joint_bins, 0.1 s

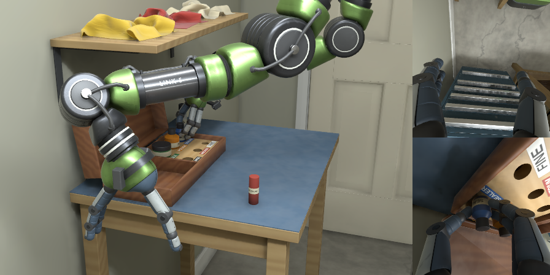R joints -11 10 71 -30 -42 -99, 628 -119 56, 31 31 -90, -71 71 0, 26, tips 0 -23 145, 12 20 146, -12 21 146. L joints 41 32 54 -28 -115 -46, 443 593 125, 0 0 -100, -100 0 0, 126, tips 0 75 145, 12 -74 147, -12 -74 147. Torso joints 789. Base. Camera 92 1270 559, 30 -90 -33, -95 -31 0

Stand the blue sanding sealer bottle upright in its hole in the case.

128 128 128 128 128 128 24 128 123 130 128 133 130 128 133 130 128 128 128 128 128 128 255 128 128 128 128 128 128 128 128 128 128 128 128 128
